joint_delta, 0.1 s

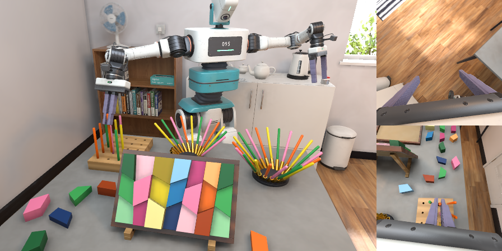R joints 122 107 -114 101 -112 78 -144, 371 -658 207, 32 -28 -90, -65 -76 0, 9. L joints 105 91 -85 119 -92 97 -133, 387 451 291, 24 9 -97, 34 -94 0, 128. Torso joints 380. Base. Camera 1362 -763 598, -84 38 -39, 41 91 1

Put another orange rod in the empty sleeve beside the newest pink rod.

R513482518572501562572491 L501499501499501502500500 T499 B500500500
